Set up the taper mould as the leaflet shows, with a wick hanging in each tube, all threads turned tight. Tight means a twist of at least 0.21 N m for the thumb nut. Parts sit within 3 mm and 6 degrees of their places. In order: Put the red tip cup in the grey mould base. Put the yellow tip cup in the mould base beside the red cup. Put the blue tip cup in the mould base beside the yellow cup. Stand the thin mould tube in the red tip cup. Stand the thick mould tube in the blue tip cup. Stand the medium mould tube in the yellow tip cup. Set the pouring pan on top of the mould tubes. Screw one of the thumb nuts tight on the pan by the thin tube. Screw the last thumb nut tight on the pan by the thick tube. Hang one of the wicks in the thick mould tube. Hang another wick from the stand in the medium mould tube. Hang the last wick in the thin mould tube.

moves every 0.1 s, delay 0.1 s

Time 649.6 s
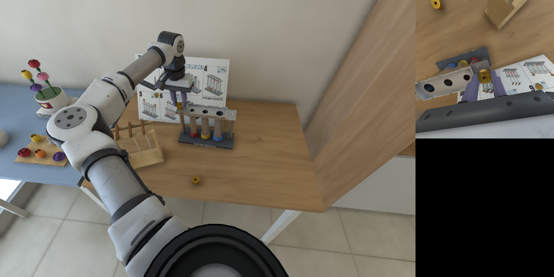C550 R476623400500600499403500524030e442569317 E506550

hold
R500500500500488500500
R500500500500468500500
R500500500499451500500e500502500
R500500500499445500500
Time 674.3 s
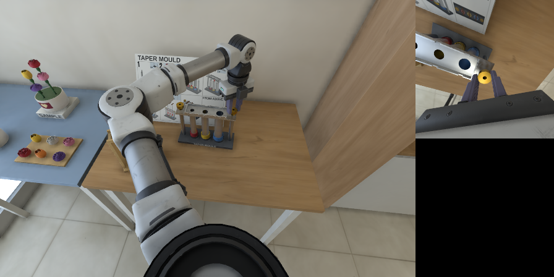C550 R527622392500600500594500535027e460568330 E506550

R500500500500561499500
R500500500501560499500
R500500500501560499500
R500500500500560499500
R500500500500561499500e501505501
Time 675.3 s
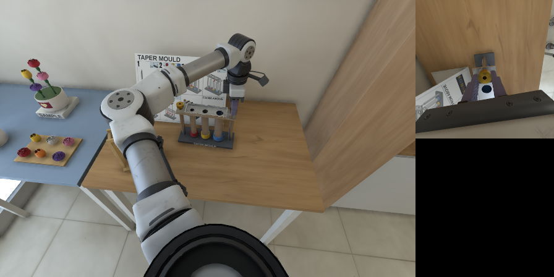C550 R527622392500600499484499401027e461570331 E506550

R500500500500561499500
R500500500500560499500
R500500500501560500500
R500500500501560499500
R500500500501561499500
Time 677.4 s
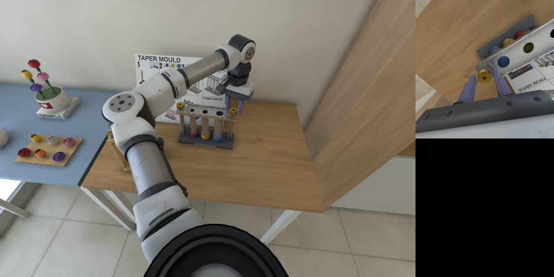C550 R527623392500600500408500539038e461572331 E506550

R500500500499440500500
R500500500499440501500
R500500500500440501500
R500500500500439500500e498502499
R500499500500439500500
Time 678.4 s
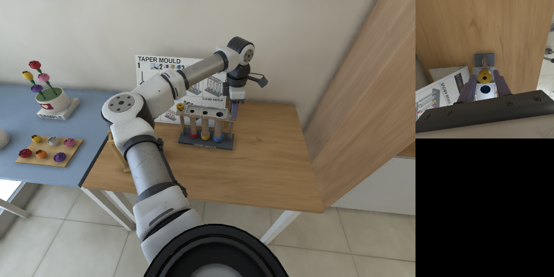C550 R527624392501600500511500401038e460572330 E506550

R500500500499440500500
R500500500500439500500
R500500500500439500500e500500500
R500500500500440501500
R500500500499440501500
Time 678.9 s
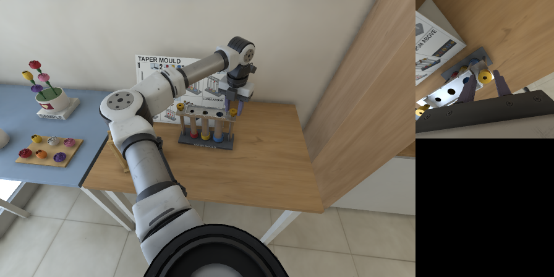C550 R527623392501600500592500461038e460570330 E506550

R500499500499440500500
R500500500500440500500e501500501
R500501500500440501500
R500501500499440501500
R500500500499439500500
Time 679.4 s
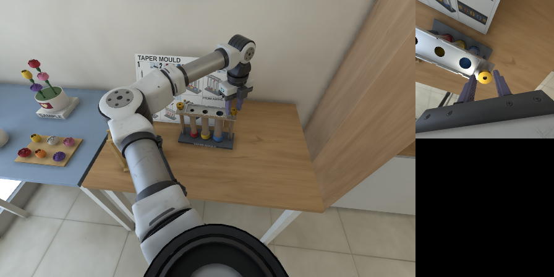C550 R527622392500600500580500559038e460569330 E506550

R500499500500439500500
R500500500500444500500
R500500500500463501500
hold
R500500500500497500500
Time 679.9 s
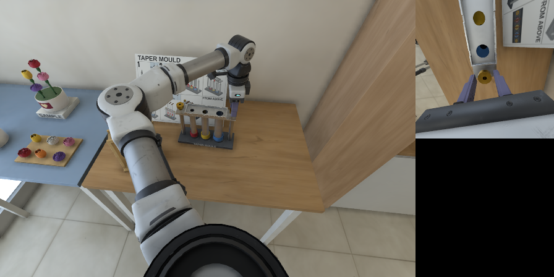C550 R527622392500600500500500600038e460567330 E506550

R500500500500500500486
hold
R500500500
hold
hold
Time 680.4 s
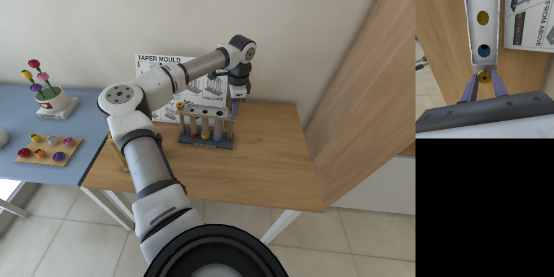C550 R527622392499600500497500600028e461566330 E506550

hold
R500500500500504500496
R500500500500523499500
R500500500500545499500
R500500500500558499500
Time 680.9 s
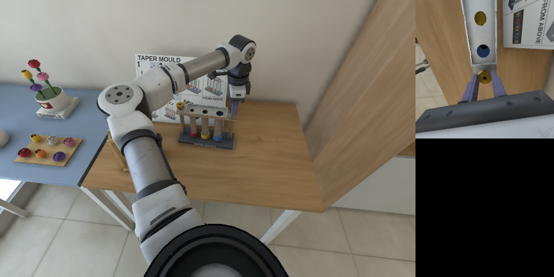C550 R527622392500600500509500600027e460567330 E506550

R500500500501560500500e499507500
R500500500501560500500
R500500500501560499500
R500500500500560499500
R500501500500560499500
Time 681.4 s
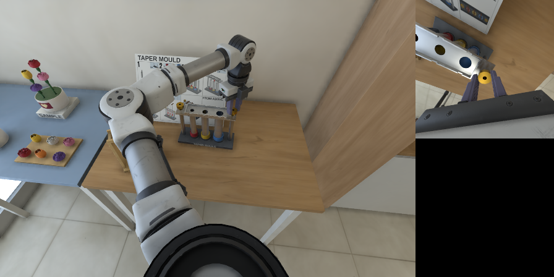C550 R527622392500600500589500545027e460569330 E506550

R500500500500561499500
R500500500500561499500
R500500500501560499500
R500500500501560499500
R500500500500560499500
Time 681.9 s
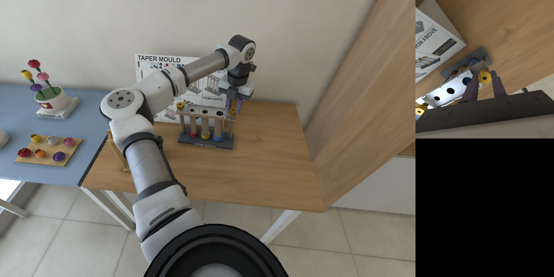C550 R527623392500600500583500445027e460570330 E506550

R499500500500561500500
R499500500500561499500
R499501500500560499500
R499501500501560500500
R499501500501560500500e501504501
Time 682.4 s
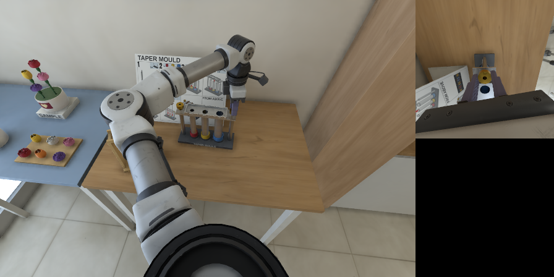C550 R527623392501600499494499400027e460571330 E506550

R499500500501561500500
R500500500500560500500
R499500500500560500500
R499500500500560499500
R499500500501561499500
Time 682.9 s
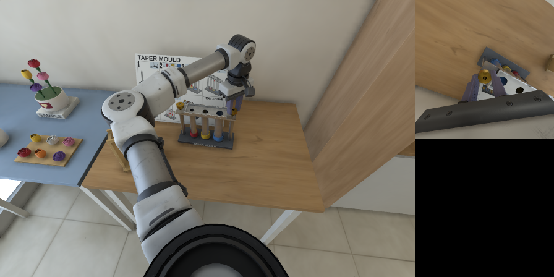C550 R527622392500600499411499455027e461571331 E506550

R499500500501561499500
R500500500501560500500
R500500500500556500500
R500500500500537500500
R499500500500516500500
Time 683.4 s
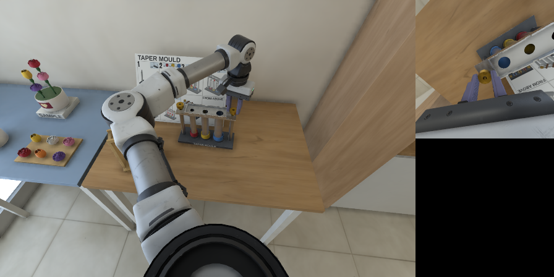C550 R527622392500600500416500554027e461572331 E506550

hold
hold
R500500500500500500511
hold
hold
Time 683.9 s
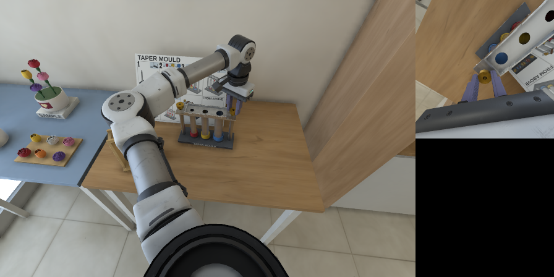C550 R527622392500600500424500565028e461572331 E506550

hold
R500500500500496500500
R500500500500476500500
R500500500500455500500e501503501
R500500500500443500500
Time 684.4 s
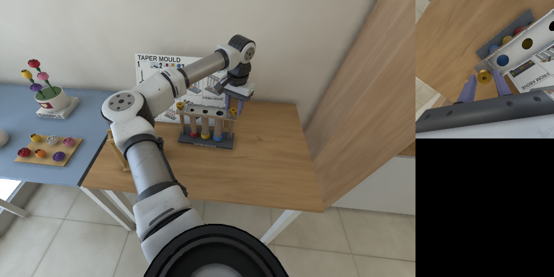C550 R527622392500600500412500548038e461571331 E506550

R500501500499440500500
R500500500499440500500
R500500500499440501500
R500500500500440501500
R500500500500439500500e499502500
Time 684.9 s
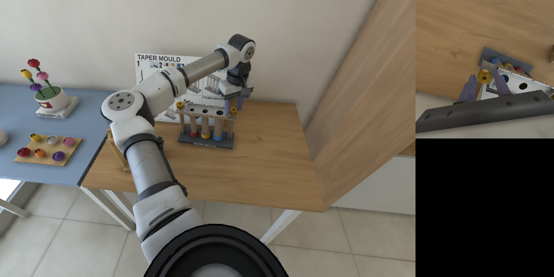C550 R527622392500600499420499441038e461571331 E506550

R500500500500439500500
R500500500499440500500
R500501500499440500500
R500499500500440500500
R500500500500440501500
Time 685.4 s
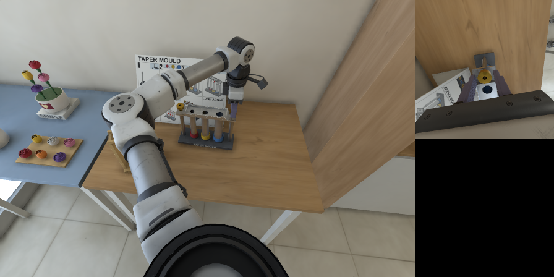C550 R527624392501600499501499400038e460573330 E506550

R500500500499440501500
R501500500499440500500
R500500500500439500500
R500500500500439500500
R500500500500440501500
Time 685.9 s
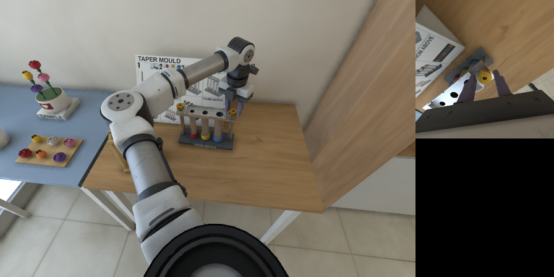C550 R527624392500600500587500451038e460571330 E506550

R500500500499440501500e502500501
R500500500499440500500
R500500500500440500500
R500499500500440501500
R500500500499440501500
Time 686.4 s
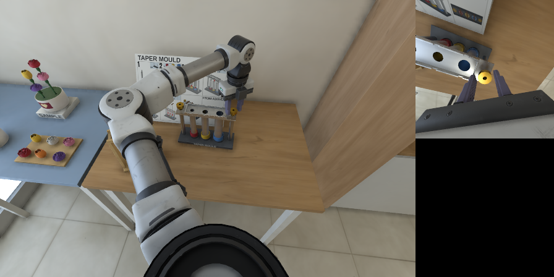C550 R527623392500600500586500551038e460569330 E506550

R500500500499439500500
R500500500500439500500e501500501
R500500500500443501500
R500500500500463500500
R500500500500485500500
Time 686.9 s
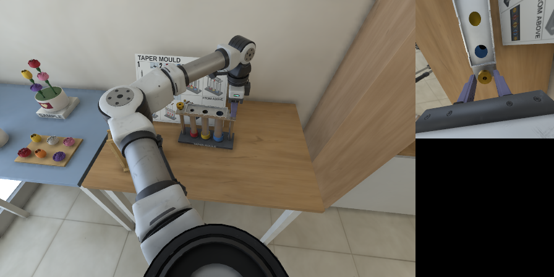C550 R527623392500600500503500600038e460568330 E506550

hold
R500500500500500500486
hold
hold
hold
hold
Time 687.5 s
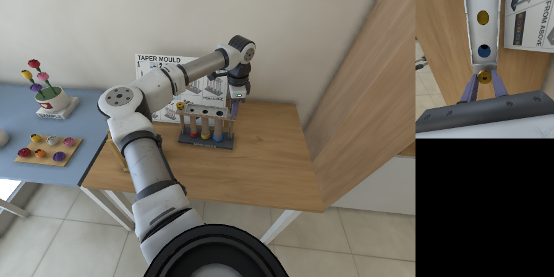C550 R527623392500600500497500600028e460568330 E506550

hold
R500500500500504500496
R500500500500524500500
R500500500500545500500
R500500500500557500500
R500500500501560500500
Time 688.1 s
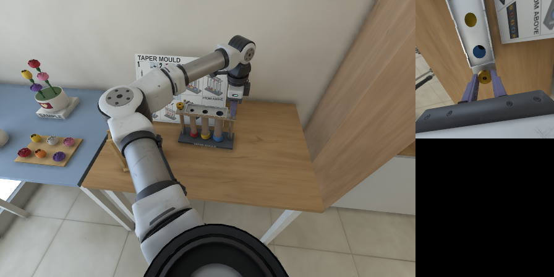C550 R527623392500600500527500596027e460568330 E506550

R500500500501560499500
R500500500500560499500
R500500500500560499500
R500500500501561499500
R500500500501561499500
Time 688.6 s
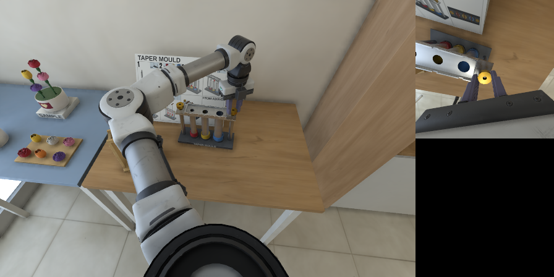C550 R527623392500600500597500525027e460569330 E506550

R500500500500560499500
R500500500500560499500e501506501
R500500500500560499500
R500500500500561499500
R499500500500561500500
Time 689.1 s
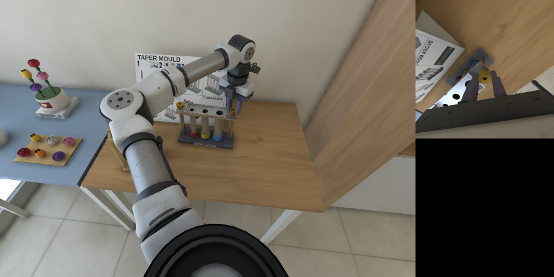C550 R527622392500600500570500429027e460570330 E506550

R499500500501560499500
R499500500501560499500
R499500500501560500500
R499500500501561500500
R499500500501561500500
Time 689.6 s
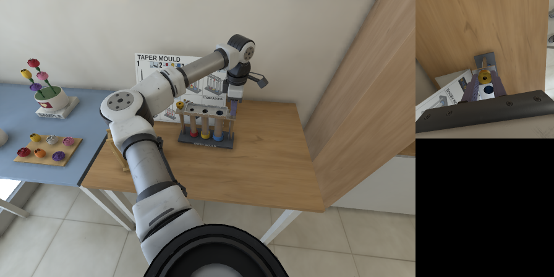C550 R527622392501600500473500404027e460571330 E506550

R499500500500560500500
R499500500501560500500
R499500500501560500500
R499500500500560500500
R499500500500560500500
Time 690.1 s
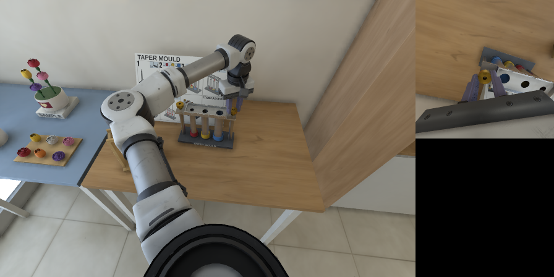C550 R527622392500600500401500485027e461571331 E506550

R500500500500561499500
R500500500500557499500
R500500500500537499500
R500500500500515500500
R499500500500503500500
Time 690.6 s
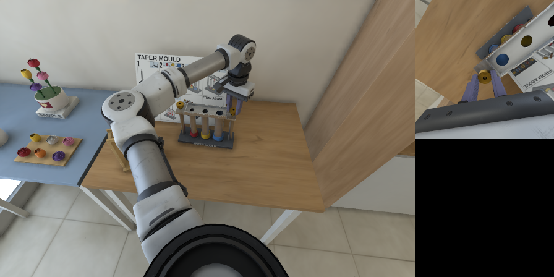C550 R527622392500600499422500563027e461571331 E506550

hold
hold
R500500500500500500511
hold
hold
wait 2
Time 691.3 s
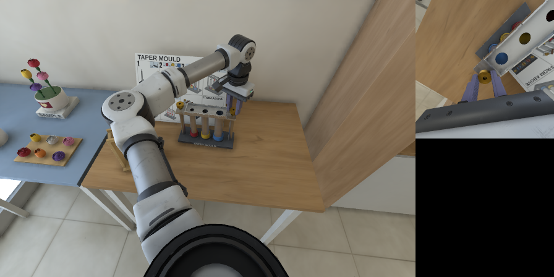C550 R527622392500600499424500565036e461571331 E506550

hold
R500500500500487500500
R500500500500465500500e501503501
R500500500500448500500
R500500500500441500500
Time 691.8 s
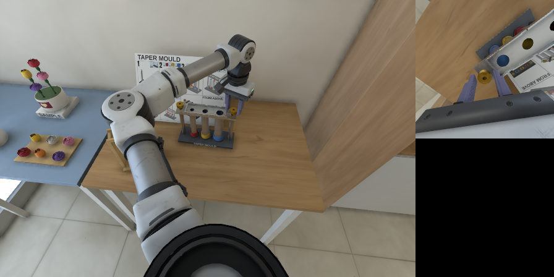C550 R527622392500600500412500548038e461571331 E506550

R500500500500440501500
R500500500499439501500
R500500500499439500500
R500500500500440500500e498502499
R500500500500440500500
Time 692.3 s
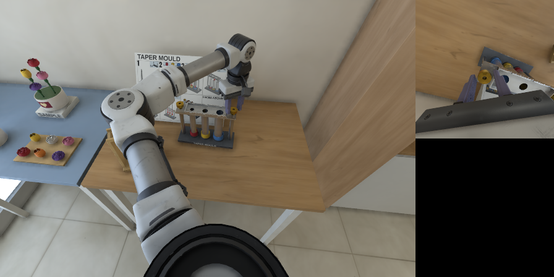C550 R527622392500600499414499449038e461570331 E506550

R500500500499440500500
R500501500499440500500
R500500500500440501500
R500500500500439501500
R500499500500439500500
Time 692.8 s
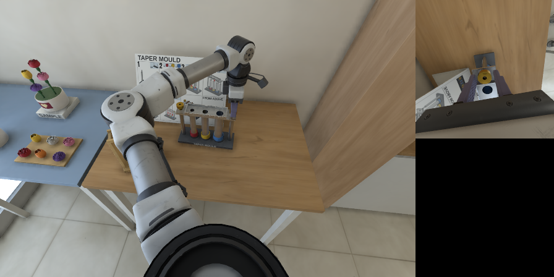C550 R527623392500600500501500400038e460571330 E506550

R500499500500440500500e500500500
R500500500499440500500
R500500500499440500500
R500500501500440500500
R500500500500440501500e501500501
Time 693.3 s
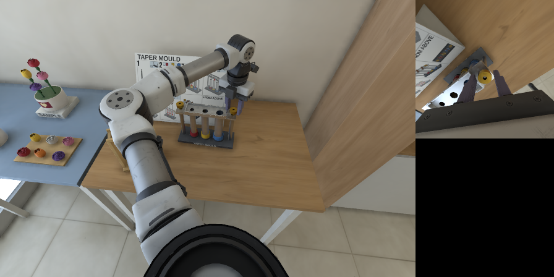C550 R527622392501600500587499451038e460570330 E506550

R500500500499440501500
R500500500499439500500
R500501500500439500500
R500500500500440501500
R500500500499440501500
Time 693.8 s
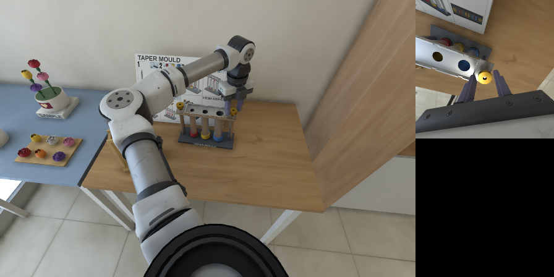C550 R527623392500600500586500551038e460570330 E506550

R500500500499440500500
R500500500500440500500e500498500
R500499500500452500500
R500500500500474500500
R500500500
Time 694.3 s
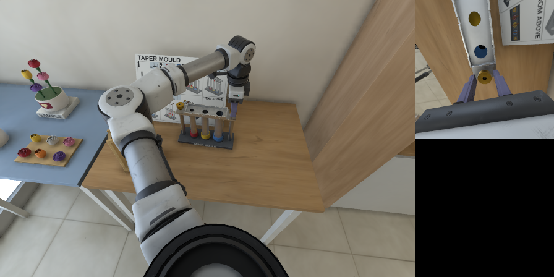C550 R527623392500600500504500600038e460568330 E506550

hold
R500500500500501500484
hold
hold
hold
R500500500
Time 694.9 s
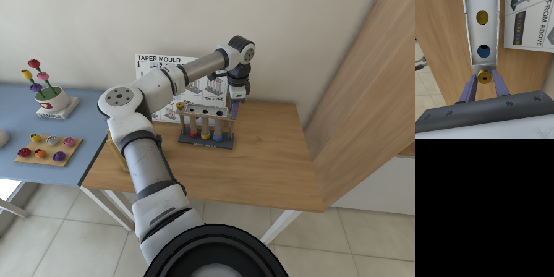C550 R527623392500600500498500600028e460568330 E506550

hold
R500500500500512500494
R500500500500534500500
R500500500500552500500
R500500500501559500500
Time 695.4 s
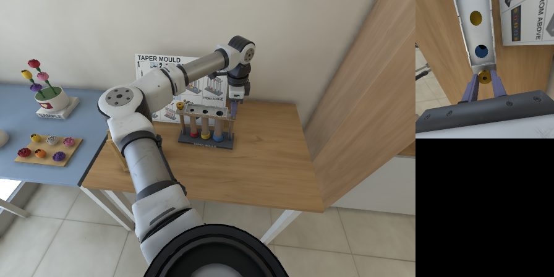C550 R527623392500600500517500598027e460568330 E506550

R500500500501560500500
R500500500501561499500
R500500500501561499500
R500500500501560499500e499506500
R500500500501560499500
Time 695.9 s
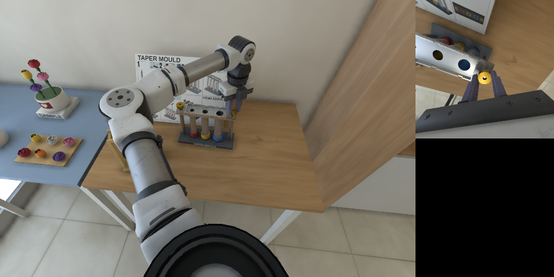C550 R527623392500600500594500535027e460569330 E506550

R500500500500560499500
R500500500500560499500
R500500500500560499500
R500500500500561499500
R500500500500561499500
